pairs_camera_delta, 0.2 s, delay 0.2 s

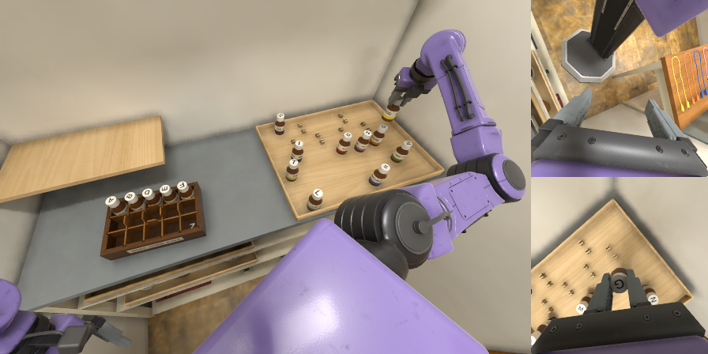R 447 -259 717, 7 25 96, 98 14 -11, 28. L -275 332 347, 34 79 50, -18 58 -80, 94. Base. Head -44 55. Camera 640, 0 -57 -82

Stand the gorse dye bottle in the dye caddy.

R: position x=-111 y=+34 z=-23 rotation rx=-0.4 ry=-4.7 rz=-5.6 grip=-28 | L: position x=+0 y=+0 z=+0 rotation rx=+0.0 ry=+0.0 rz=+0.0 | base forward=+0 left=+0 turn_left=+0.0
